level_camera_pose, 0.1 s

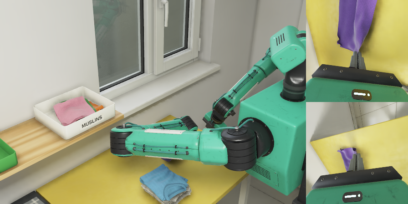R 271 1077 1574, -26 92 28, 62 39 -68, 2. L 90 1076 1413, -26 92 28, 61 39 -69, 2. Base. Camera 1907, 0 49 87, 100 0 0
R568769643474592528562539432002 L522769603474592528561539431002 B500500500

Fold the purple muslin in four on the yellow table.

R570772641472591530561541432000 L525771601473591530560541431005
